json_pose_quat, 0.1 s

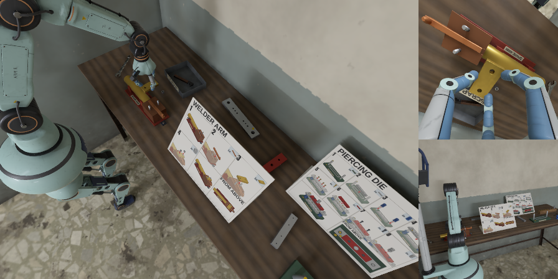R 447 -13 133, -1 -1 -100, -8 100 -1, 49, tips 0 -29 151, 30 17 147, -29 17 147. Base. Camera 213 -737 930, 32 36 -88, 81 -59 6
{"arm": {"position": [0.447, -0.013, 0.133], "rotation": [0.003, 0.042, -0.999, 0.004], "gripper": 0.049, "thumb": [0.000, -0.029, 0.151], "index": [0.030, 0.017, 0.147], "middle": [-0.029, 0.017, 0.147]}, "base": [0.000, 0.000, 0.000]}

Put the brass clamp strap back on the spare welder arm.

{"arm": {"position": [0.432, -0.055, 0.135], "rotation": [0.002, 0.038, -0.999, 0.009], "gripper": 0.034, "thumb": [0.000, -0.013, 0.146], "index": [0.028, 0.006, 0.145], "middle": [-0.028, 0.007, 0.145]}}
